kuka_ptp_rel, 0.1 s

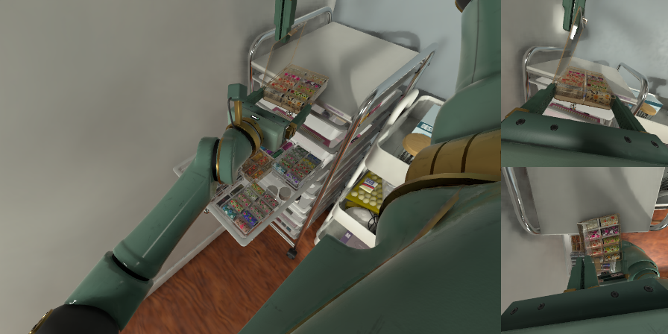R joints 137 70 -103 96 153 -135 -24, 484 -427 1027, 0 0 -100, -98 -19 0, 3. L joints 61 -22 -73 70 -146 17 -4, 426 -382 923, 18 -98 -5, -98 -18 1, 98. Torso joints 206. Camera 180 -51 1230, 44 -41 -80, -69 -72 0

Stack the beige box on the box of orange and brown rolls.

R: PTP_REL {A1 0.50, A2 2.72, A3 -0.14, A4 3.21, A5 0.16, A6 -0.58, A7 1.06}
R: GRIP(6.5)
L: GRIP(88.5)
